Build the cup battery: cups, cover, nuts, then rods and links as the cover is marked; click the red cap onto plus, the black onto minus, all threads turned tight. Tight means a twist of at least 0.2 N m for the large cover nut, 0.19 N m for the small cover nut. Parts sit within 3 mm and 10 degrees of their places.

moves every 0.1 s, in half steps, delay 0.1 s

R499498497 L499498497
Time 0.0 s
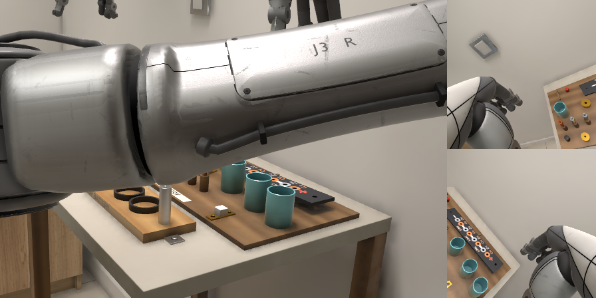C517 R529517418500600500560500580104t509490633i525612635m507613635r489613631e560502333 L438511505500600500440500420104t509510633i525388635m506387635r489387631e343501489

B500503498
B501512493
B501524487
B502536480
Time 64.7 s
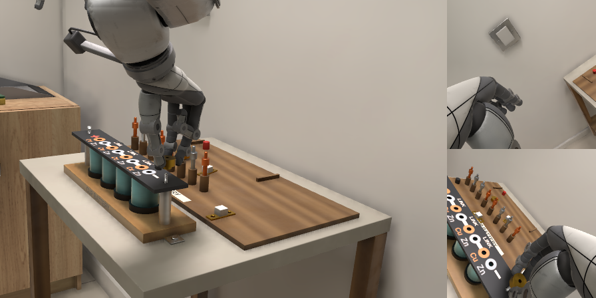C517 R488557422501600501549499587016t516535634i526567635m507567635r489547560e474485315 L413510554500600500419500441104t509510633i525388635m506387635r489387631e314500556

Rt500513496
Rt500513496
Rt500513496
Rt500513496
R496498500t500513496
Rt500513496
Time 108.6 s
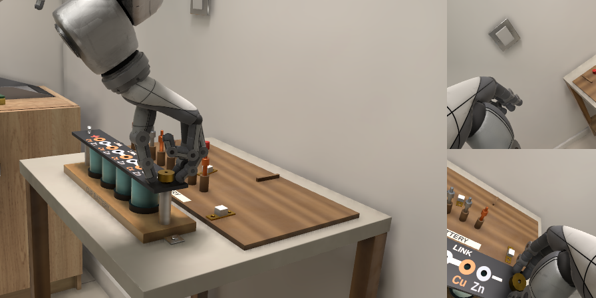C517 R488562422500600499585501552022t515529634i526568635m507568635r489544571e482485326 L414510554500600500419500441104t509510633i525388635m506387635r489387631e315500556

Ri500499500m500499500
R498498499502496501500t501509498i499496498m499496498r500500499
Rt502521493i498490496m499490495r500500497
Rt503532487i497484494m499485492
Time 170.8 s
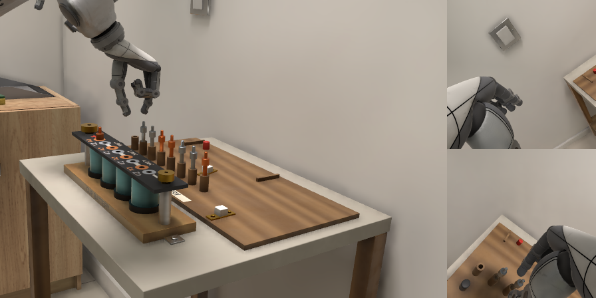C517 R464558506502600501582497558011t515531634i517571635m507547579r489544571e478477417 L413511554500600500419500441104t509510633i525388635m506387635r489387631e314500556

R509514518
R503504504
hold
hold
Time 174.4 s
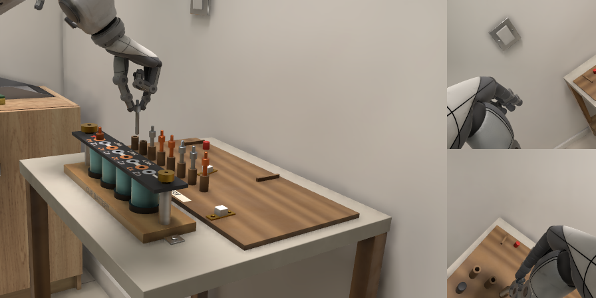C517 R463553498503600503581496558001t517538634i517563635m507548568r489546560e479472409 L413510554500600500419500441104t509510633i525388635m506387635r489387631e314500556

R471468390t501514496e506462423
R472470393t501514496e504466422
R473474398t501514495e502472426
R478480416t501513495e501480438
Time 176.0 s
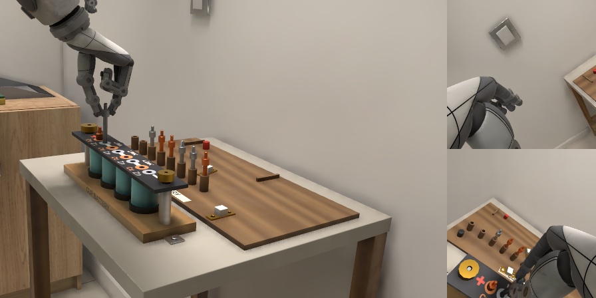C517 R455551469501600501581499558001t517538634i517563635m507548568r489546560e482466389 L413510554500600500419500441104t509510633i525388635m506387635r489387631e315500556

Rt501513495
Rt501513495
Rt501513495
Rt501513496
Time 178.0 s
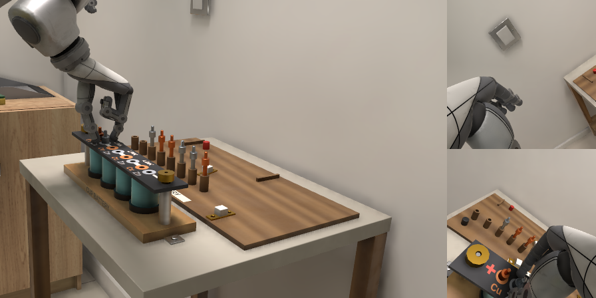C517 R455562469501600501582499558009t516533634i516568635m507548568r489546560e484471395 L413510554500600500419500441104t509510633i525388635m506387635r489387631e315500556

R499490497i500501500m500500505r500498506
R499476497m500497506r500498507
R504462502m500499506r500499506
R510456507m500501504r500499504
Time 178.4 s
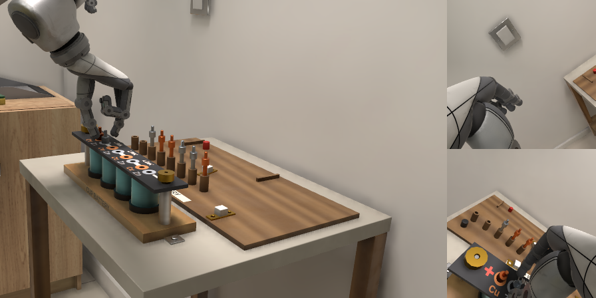C517 R455558469501600501582499558009t516533634i517570635m507546575r489544568e483469393 L413510554500600500419500441104t509510633i525388635m506387635r489387631e315500556

R523464522t500499500m500501505r500500503
R540478541501498498500i499500500m500500502
R555496557m500500502r500500501
R562510565501500498500t500499500m500500502e510524529
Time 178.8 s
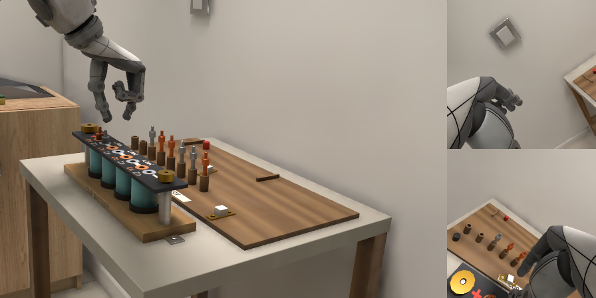C517 R462554477501600501581498559011t515532634i516570635m507547578r489544571e484470393 L413510554500600500419500441104t509510633i525388635m506387635r489387631e315500556

R562520565e509528536
R557524561
R549522550504500497500
R538518536
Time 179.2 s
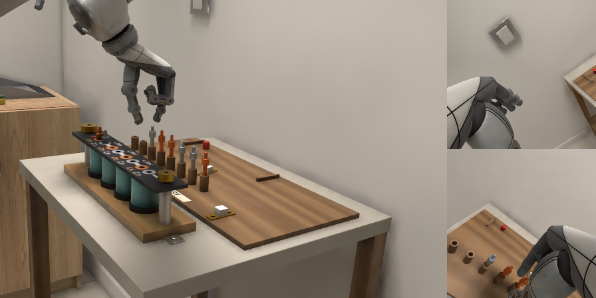C517 R474558490502600501581498558011t515531634i516570635m507547580r489543571e486476400 L413511554500600500419500441104t509510633i525388635m506387635r489387631e314500556

R521512521
R509506509
hold
hold
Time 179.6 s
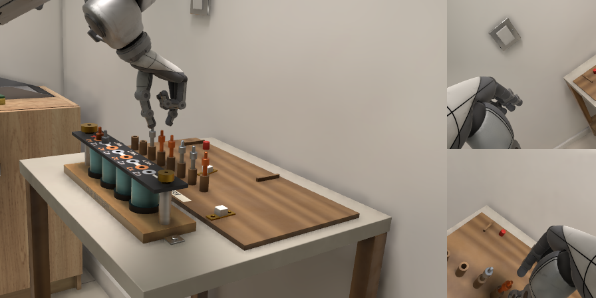C517 R477560493502600502581497558011t515531634i516570635m507547580r489543571e486478402 L413510554500600500419500441104t509510633i525388635m506387635r489387631e314500556

hold
R501514503
R503530508
R502538505
R500534500
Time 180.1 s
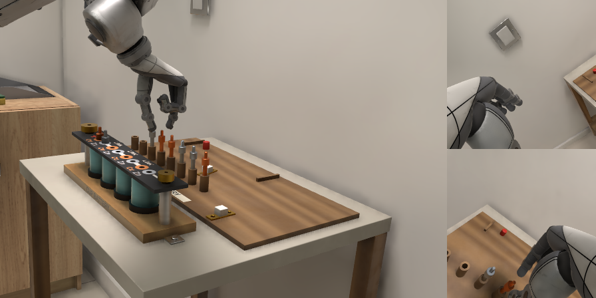C517 R478564495502600502581497558011t515531634i516570635m507547580r489543571e487481404 L413510554500600500419500441104t509510633i525388635m506387635r489387631e314500556

R497522496
hold
R499498497
Rt500502500i500499500
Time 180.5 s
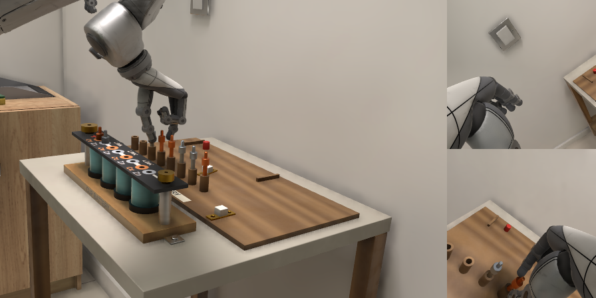C517 R477568495502600502581497558011t515531634i516570635m507547580r489543571e487482405 L413510554500600500419500441104t509510633i525388635m506387635r489387631e314500556

Rt501505500i501495500
hold
Rt501504500i501495500
Rt500504500i500495500
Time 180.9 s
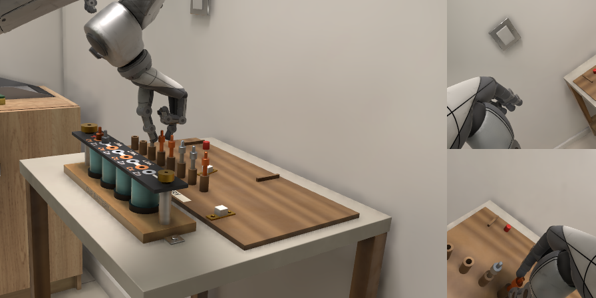C517 R478568495502600502581497558005t516535634i517566635m507547580r489543571e487482405 L413510554500600500419500441104t509510633i525388635m506387635r489387631e314500556

Rt501504500i500495500
Rt500502499i500497499
Rt500507498i501492497m500500498r500500498
Rt501512496i502488495m500500496r500500497
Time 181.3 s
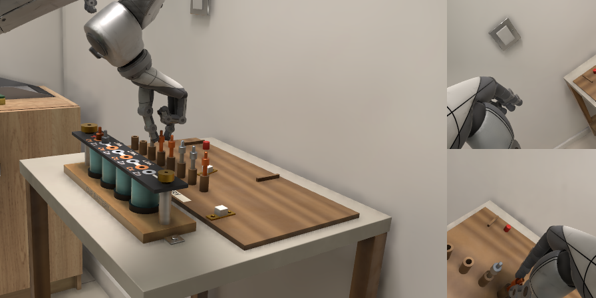C517 R478568495502600502581497558003t516536634i517563636m507547580r489543571e487482405 L413510554500600500419500441104t509510633i525388635m506387635r489387631e314500556

Rt501514495i502487495r500500497
Rt501515495m500500497r500500497
Rt501514496i502487496m500500497r500500497
Rt501514496m500500497r500500497
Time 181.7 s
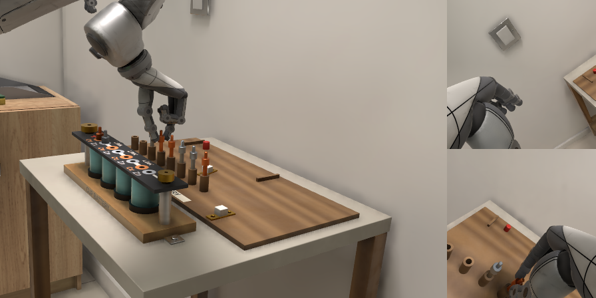C517 R478568495502600502581497558001t516538634i517562635m507547576r489544567e487482405 L413510554500600500419500441104t509510633i525388635m506387635r489387631e314500556

Rt501514495m500500497r500500497
Rt501514496m500500497r500501497
R499496497t501514496m500500497r500501497
R499486497t501513496m500500497
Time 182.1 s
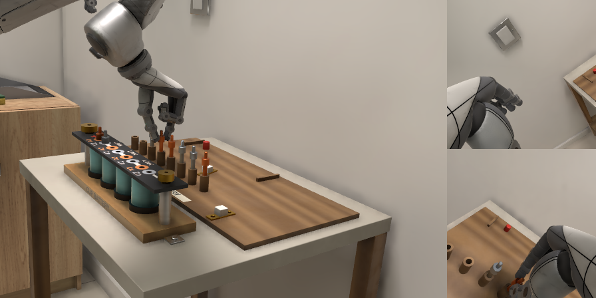C517 R478568495503600502581497558001t516538634i517563636m507548572r489544563e487482405 L413510554500600500419500441104t509510633i525388635m506387635r489387631e314500556

R499472497t501513496m500500497r500501498
R499456497t501513496m500501497
R498448495t501513496r500502499
R492452480t500513496
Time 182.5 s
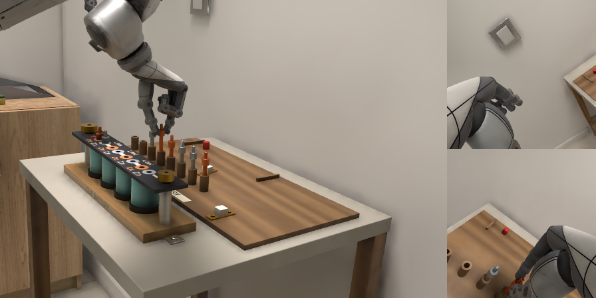C517 R477562495503600502581497558001t516538634i517563636m507548568r489545561e486479403 L413510554500600500419500441104t509510633i525388635m506387635r489387631e314500556

R482462463t500513496
R471464441t500513496e492466461
R460464425t500513496
R454464416t500514496
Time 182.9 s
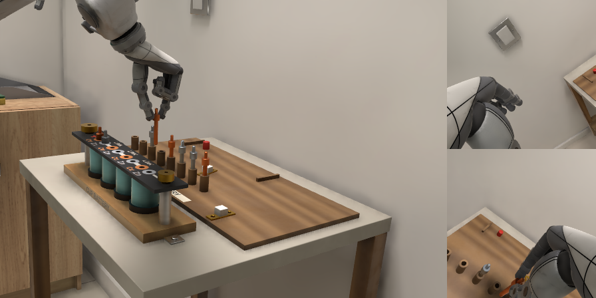C517 R473554486503600503581496558002t516538634i517563636m507549568r489547560e485472394 L413510554500600500419500441104t509510633i525388635m506387635r489387631e314500556

R453466413t500514495
R455470414t500514495
R459474420t500513495
R466480437t500513496i502486495
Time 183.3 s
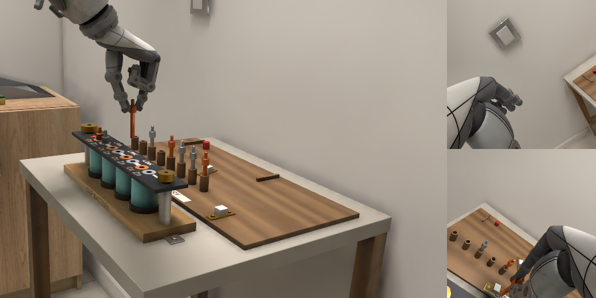C517 R464548469503600503581496558001t517538634i517563636m507549568r489547560e484466382 L413510554500600500419500441104t509510633i525388635m506387635r489387631e314500556

R477484456t500513496
R488492474t500513496
Rt500514496
Rt500514496
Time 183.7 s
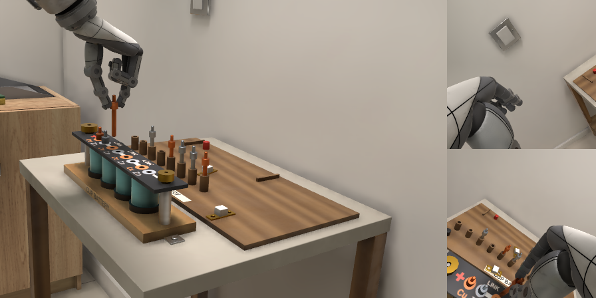C517 R460545462503600503581496558002t516538634i517563636m507549568r489547560e483465377 L413510554500600500419500441104t509510633i525388635m506387635r489387631e314500556

Rt500514496
R499500497t500513495e496496503
R497512496499500502500t500513495
R498524495t500513495
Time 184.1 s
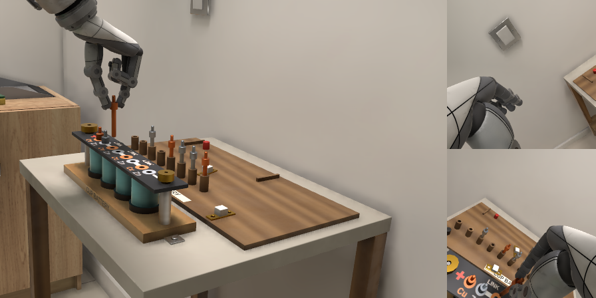C517 R460545462502600502581497558002t516538634i517563636m507549568r489547560e483464378 L413510554500600500419500441104t509510633i525388635m506387635r489387631e314500556

R498528495501500503500t500513496
R499522497t500513496
R499512497t500513496
Rt500514496
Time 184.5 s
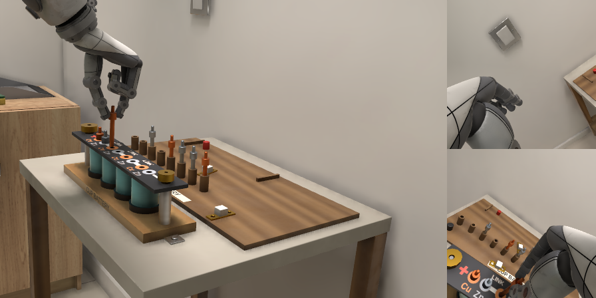C517 R460551462501600502581498558002t516538634i517563636m507549568r489547560e484466379 L413510554500600500419500441104t509510633i525388635m506387635r489387631e314500556

Rt500514496
Rt500514496
Rt500513496
Rt500513496
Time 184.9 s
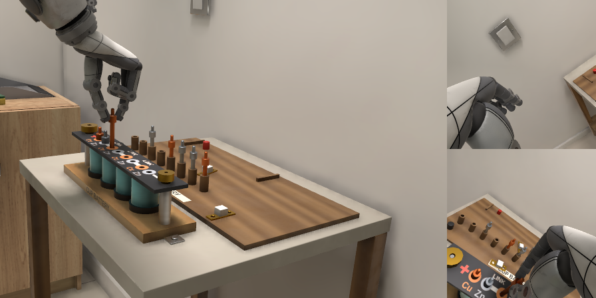C517 R460551462501600502581498558002t516538634i517563636m507549568r489547560e484466379 L413510554500600500419500441104t509510633i525388635m506387635r489387631e314500556

R499500497t499513496
R499514497t499514496
R499532497t499514496
R499544497t499514495
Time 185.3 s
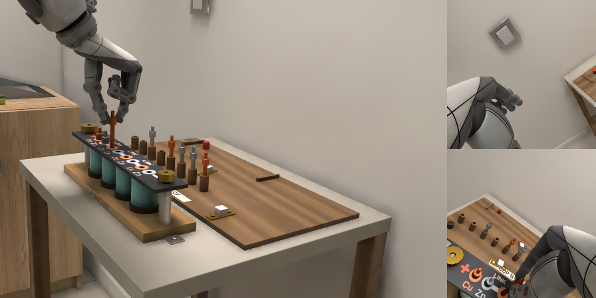C517 R460554462501600502581498558002t516538634i517563636m507549568r489547560e485468381 L413510554500600500419500441104t509510633i525388635m506387635r489387631e314500556

R499544497t499514495
R500536496t499513495
R500524496t499510497i502489496
R499514497t500503499i501496499
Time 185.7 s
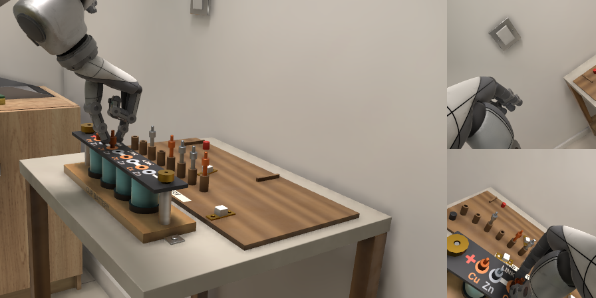C517 R460562461501600502581498558002t516538634i517563635m507549568r489547560e487472385 L413510554500600500419500441104t509510633i525388635m506387635r489387631e314500556

Rt500500501i500501500
Rt500499500
R499498497i500501500
hold
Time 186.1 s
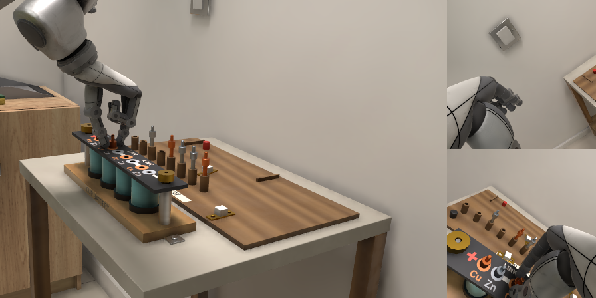C517 R460562462501600502581498558004t516536634i517565636m507549568r489547560e487472386 L413510554500600500419500441104t509510633i525388635m506387635r489387631e314500556

Rt499497500i499503500
Rt499495500i499505500m500499503r500499503
Ri499504500m500500505r500499506
Rt500498500m500497505r500499506
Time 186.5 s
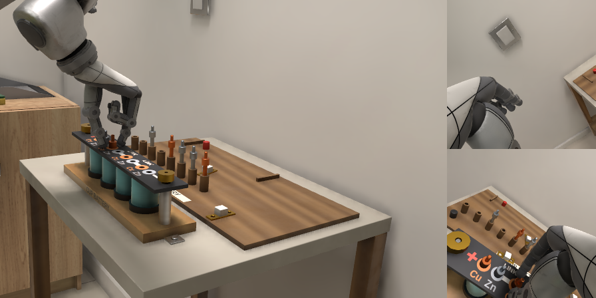C517 R460562462501600502581498558011t515532634i516569636m507548571r489546564e487472386 L413510554500600500419500441104t509510633i525388635m506387635r489387631e314500556

Rm500499507r500499506
R500496496t500501500m499501505r500498505
R500482496m499501505e493488492
R500468500
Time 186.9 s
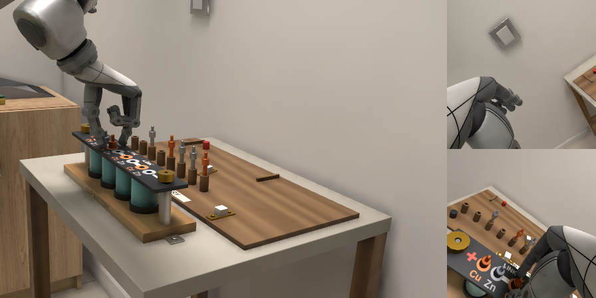C517 R460561461501600502581498558010t515532634i516570636m507547578r490544570e487471385 L413510554500600500419500441104t509510633i525388635m506387635r489387631e314500556

R504464515m500500502r500500501
R510468534m500500502
R519478562m500500501
R525488586t500499500
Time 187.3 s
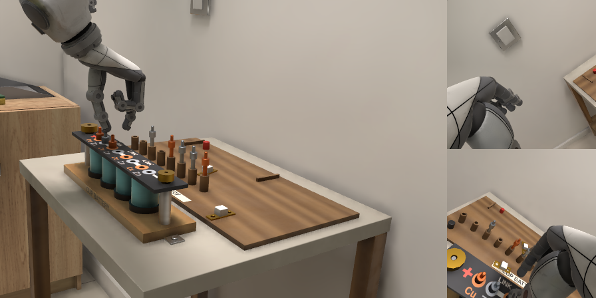C517 R462555469501600502581498558010t516532634i516570636m507547580r489544571e485469387 L413510554500600500419500441104t509510633i525388635m506387635r489387631e314500556

R529500601501500498500
R530506603
R529514601e490526580
R529516592501500498500
